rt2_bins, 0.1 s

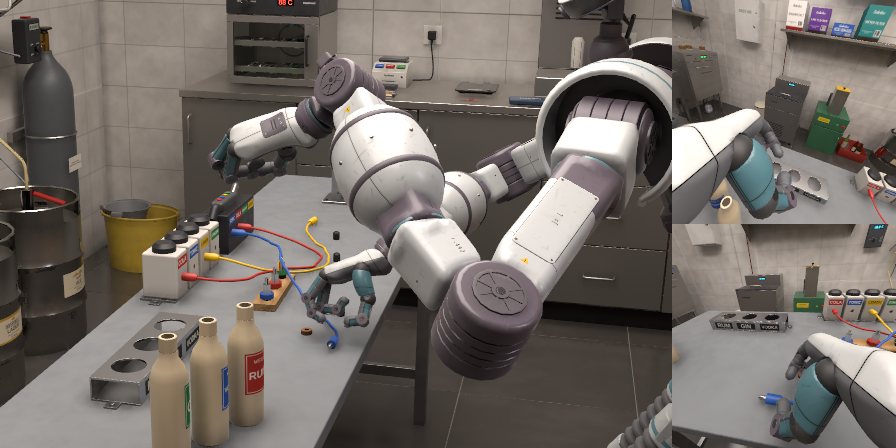R 566 166 835, -7 54 -84, 99 14 1, 20, tips 24 30 133, 25 87 135, 9 54 93. L 601 416 1180, 47 -43 -77, -67 -74 1, 14, tips 24 -34 133, 26 -82 135, 9 -55 92. Base. Camera -270 1814 1586, 43 -86 -28, -89 -46 1

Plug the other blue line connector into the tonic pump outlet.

0 127 131 123 127 128 131 213 128 128 128 128 128 128 128 128 128 128 128 128 128 128 128 226 128 128 128 128 128 128 128 128 128 128 128 128
